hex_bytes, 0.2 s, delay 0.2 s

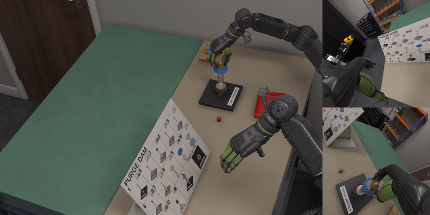R 123 1267 1512, 0 100 0, -98 0 -18, 25, tips 16 29 124, 24 68 126, 6 70 125, -10 42 57, -22 41 52. L 131 1095 860, 0 100 0, 98 0 22, 96, tips 15 12 123, 21 -106 124, 4 -106 125, -13 -107 122, -28 -104 102. Base. Camera 1459, -7 70 71, 99 10 0

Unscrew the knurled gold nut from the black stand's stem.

8058088018087F42E2E56800800800800800800800800800800800800800800800800800800800800800000800800800800800800800800800800800800800800800800800800
